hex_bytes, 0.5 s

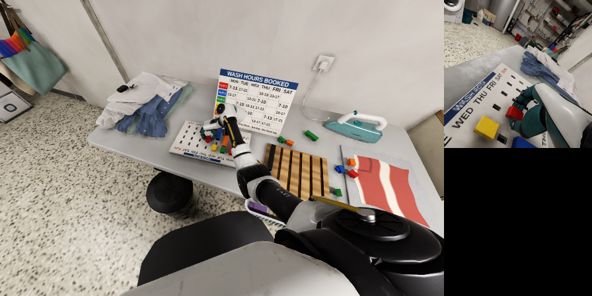R -65 626 512, -14 99 -2, -96 -13 24, 19, tips 15 30 124, 24 64 125, 7 64 126, -10 43 56, -22 42 51. Base. Head -17 52. Camera 1419, 1 81 58, 100 -1 0

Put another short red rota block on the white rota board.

82482C86C9567507F4F59800800800800800800800800800800800800800800800800800800800800
